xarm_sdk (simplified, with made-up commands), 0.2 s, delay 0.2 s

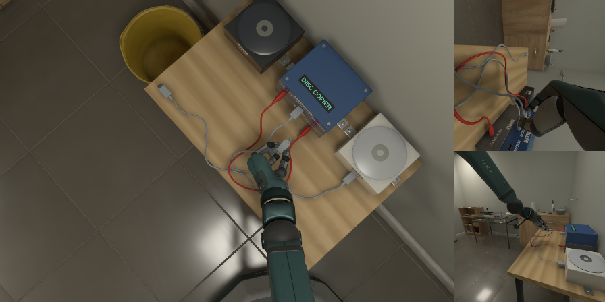R -71 -629 121, -62 -45 -64, 59 -81 0, 4, tips 16 33 124, 16 60 125, 6 45 63. Base. Camera 77 -536 1373, -3 -9 -100, -97 22 1
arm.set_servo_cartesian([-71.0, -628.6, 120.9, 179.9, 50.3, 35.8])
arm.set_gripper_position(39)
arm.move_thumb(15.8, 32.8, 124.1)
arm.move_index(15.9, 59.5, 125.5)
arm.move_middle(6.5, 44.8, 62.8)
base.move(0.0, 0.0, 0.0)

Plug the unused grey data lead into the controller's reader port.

arm.set_servo_cartesian([-102.1, -631.2, 107.9, 179.8, 48.4, 32.0])
arm.set_gripper_position(0)
arm.move_thumb(18.3, 55.1, 115.9)
arm.move_index(19.6, 37.5, 116.4)
arm.move_middle(6.4, 44.3, 63.4)
